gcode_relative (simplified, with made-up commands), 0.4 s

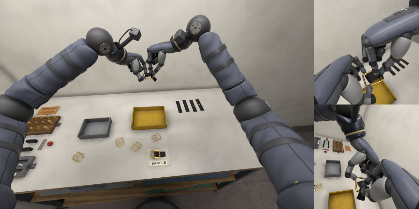R 587 25 350, -10 30 -95, 49 85 22, 0, tips 12 34 124, 18 46 124, 6 44 68, -10 41 61, -22 40 54. L 590 53 319, -9 -43 -90, -99 14 3, 20, tips 18 -22 107, 17 -71 108, 6 -44 67, -10 -42 59, -21 -40 54. Base. Head 0 46. Camera 131 0 620, 69 0 -72, 0 -100 0

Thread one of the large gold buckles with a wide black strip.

T1 G91 G1 X0.6 Y1.5 Z-3.3 A1.0 B-1.1 C-1.1 S0.3
T2 G91 G1 X0.0 Y0.0 Z0.0 A0.0 B0.0 C0.0 S5.5
